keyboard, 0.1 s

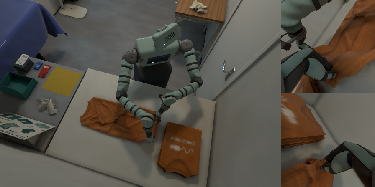R 77 1230 190, 1 100 -10, 9 -10 -99, 0, tips 13 30 105, 18 43 106, 3 42 106. L 138 1230 372, -7 99 -8, 60 10 79, 2, tips 13 -27 105, 18 -41 105, 5 -43 106. Base. Camera 1315, 1 91 42, 100 -1 0

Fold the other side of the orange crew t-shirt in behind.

R> r6 s1 k1 x1 L> r6 x2
